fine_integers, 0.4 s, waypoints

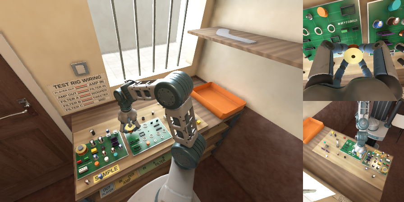R 493 30 97, 0 0 -100, 81 58 0, 48, tips 0 -34 157, 34 0 157, 0 33 157, -34 0 157. Base. Camera 16 124 716, 67 -35 -65, -46 -89 0
49349,2954,9749,14363,27899,1,4833,0,-3437,15650,3368,0,15693,0,3297,15727,-3373,0,15699,0,0,0

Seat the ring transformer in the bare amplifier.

49403,2957,9233,14319,27843,-7,3376,0,-1865,15035,785,0,14538,0,599,14472,-784,0,14541,-3,0,0
